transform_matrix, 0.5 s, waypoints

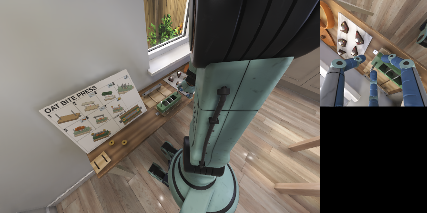R 176 -341 136, 21 -38 -90, 22 92 -34, 44, tips 0 -30 147, 26 15 146, -26 15 147. Base. Camera 27 151 628, 35 -48 -81, -81 -59 0
matrix: -0.952 0.217 0.214 0.176 0.123 0.916 -0.383 -0.341 -0.279 -0.338 -0.899 0.136; gripper: 0.044; thumb: 0.000 -0.030 0.147; index: 0.026 0.015 0.146; middle: -0.026 0.015 0.147
base: 0.000 0.000 0.000

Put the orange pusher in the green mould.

matrix: -0.953 0.217 0.210 0.176 0.127 0.919 -0.373 -0.341 -0.274 -0.329 -0.904 0.136; thumb: 0.000 -0.030 0.146; middle: -0.026 0.015 0.146
base: -0.015 -0.066 -0.002
